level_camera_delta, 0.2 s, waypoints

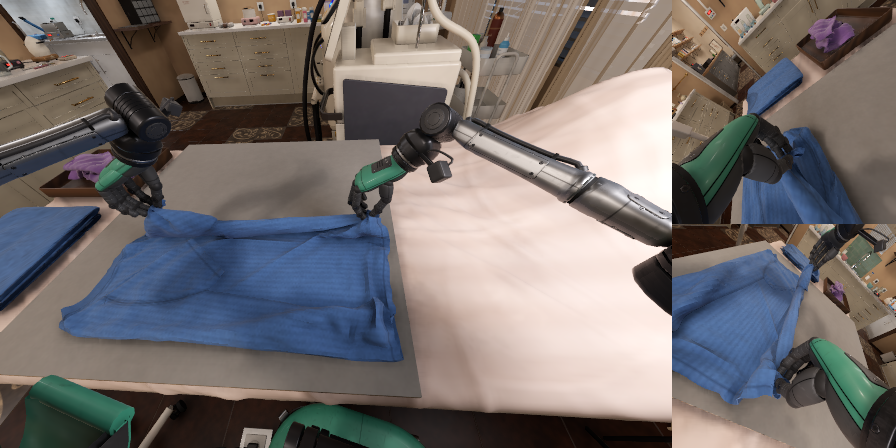R 57 359 363, -2 100 -1, -100 -2 9, 3, tips 16 42 121, 21 61 124, 4 60 124, -13 58 122, -28 59 109. L -416 305 366, -6 100 0, 100 6 -2, 1, tips 16 -41 122, 21 -57 125, 4 -57 124, -13 -53 122, -28 -55 109. Base. Head 15 35. Camera 1216, -4 73 68, 100 6 0

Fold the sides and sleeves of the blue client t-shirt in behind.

R500501499500500500497t501505498i500495498m500499499r500500500l500500500 L500500500500500500499t501493497i500505498m500502499r500500500 B500500500
